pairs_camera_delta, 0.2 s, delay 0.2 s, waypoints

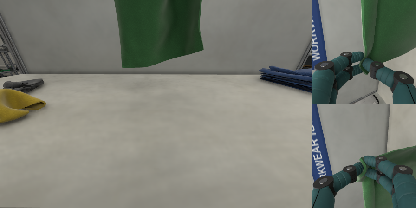R 114 -510 131, 2 8 100, 1 100 -8, 0, tips 0 -8 143, 12 7 144, -12 8 144. L -99 -505 131, 1 8 100, -1 100 -8, 0, tips 0 6 142, 12 -8 145, -12 -6 144. Base. Head 0 25. Camera 945, 0 -91 -42

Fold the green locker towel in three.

R: position x=+0 y=+0 z=+1 rotation rx=+0.0 ry=+0.1 rz=+0.0 thumb thumb_x=+0 thumb_y=+24 thumb_z=-15 index index_x=+0 index_y=-18 index_z=-10 middle middle_x=+0 middle_y=-19 middle_z=-10 | L: position x=-1 y=+0 z=+0 thumb thumb_x=+0 thumb_y=-23 thumb_z=-15 index index_x=+0 index_y=+20 index_z=-10 middle middle_x=+0 middle_y=+19 middle_z=-10 | base forward=+0 left=+0 turn_left=+0.0 | head pan=+0.0 tilt=-8.1
